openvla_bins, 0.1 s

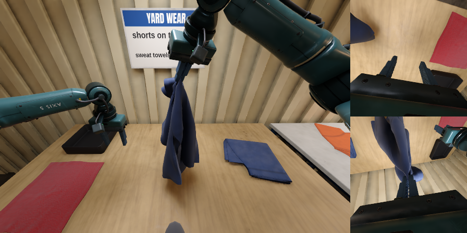R 14 -127 376, -28 47 84, -95 0 -32, 4. L -241 104 477, -1 85 53, -100 -1 0, 59. Base. Head 0 32. Camera 1421, 0 -85 -53

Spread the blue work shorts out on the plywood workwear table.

128 129 128 128 125 122 0 128 128 128 128 128 128 138 128 128 128 128 128
